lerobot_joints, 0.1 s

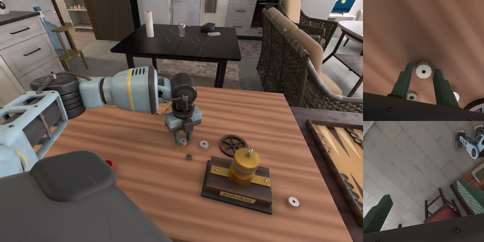R joints 137 34 56 132 63 97 7, 14 -527 1052, 0 0 -100, 0 100 0, 110. L joints 100 55 -78 100 -102 88 108, 515 317 827, 1 0 -100, 90 -44 1, 34. Torso joints 384. Base. Head 40 42. Camera 187 53 1293, 57 47 -67, 64 -77 0
{"right_j1.pos": 136.6, "right_j2.pos": 34.3, "right_j3.pos": 56.0, "right_j4.pos": 132.2, "right_j5.pos": 63.2, "right_j6.pos": 96.7, "right_j7.pos": 7.5, "right_grip.pos": 100, "left_j1.pos": 99.8, "left_j2.pos": 55.4, "left_j3.pos": -78.3, "left_j4.pos": 100.4, "left_j5.pos": -101.6, "left_j6.pos": 87.7, "left_j7.pos": 108.0, "left_grip.pos": 31, "t1.pos": 383.6, "forward.pos": 0.0, "left.pos": 0.0, "turn_left.pos": 0.0, "pan.pos": 39.7, "tilt.pos": 42.0}

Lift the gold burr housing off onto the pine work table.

{"right_j1.pos": 136.6, "right_j2.pos": 34.3, "right_j3.pos": 56.0, "right_j4.pos": 132.0, "right_j5.pos": 63.2, "right_j6.pos": 96.7, "right_j7.pos": 7.6, "right_grip.pos": 100, "left_j1.pos": 103.4, "left_j2.pos": 54.5, "left_j3.pos": -78.3, "left_j4.pos": 102.7, "left_j5.pos": -100.6, "left_j6.pos": 91.4, "left_j7.pos": 109.2, "left_grip.pos": 31, "t1.pos": 383.2, "forward.pos": 0.0, "left.pos": 0.0, "turn_left.pos": 0.0, "pan.pos": 39.6, "tilt.pos": 42.0}
